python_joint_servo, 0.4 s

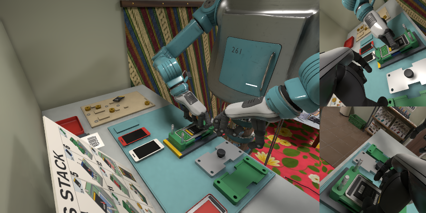R joints 48 25 -61 103 74 -71 -27, 362 2 66, -16 3 -99, 0 100 3, 26, tips 16 19 107, 17 74 108, 6 44 71. L joints 36 42 -26 119 73 -84 -23, 415 172 152, 0 0 -100, -33 94 0, 40, tips 16 -9 116, 15 -85 117, 6 -43 74. Torso joints 321. Base. Camera 752 323 443, -49 -70 -52, -82 57 0
right.servo_j([0.844, 0.430, -1.068, 1.790, 1.292, -1.231, -0.469])
right.gripper.move(0.026)
right.move_thumb(0.016, 0.019, 0.107)
right.move_index(0.017, 0.074, 0.108)
right.move_middle(0.006, 0.044, 0.071)
left.servo_j([0.620, 0.737, -0.458, 2.085, 1.268, -1.472, -0.403])
left.gripper.move(0.040)
left.move_thumb(0.016, -0.009, 0.116)
left.move_index(0.015, -0.085, 0.117)
left.move_middle(0.006, -0.043, 0.074)
torso.move(0.321)
base.move(0.000, 0.000, 0.000)

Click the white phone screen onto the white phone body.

right.servo_j([0.861, 0.431, -1.059, 1.814, 1.302, -1.251, -0.443])
right.gripper.move(0.025)
right.move_thumb(0.016, 0.018, 0.106)
right.move_index(0.017, 0.073, 0.108)
right.move_middle(0.006, 0.043, 0.074)
left.servo_j([0.621, 0.737, -0.458, 2.084, 1.268, -1.472, -0.404])
left.move_index(0.015, -0.084, 0.117)
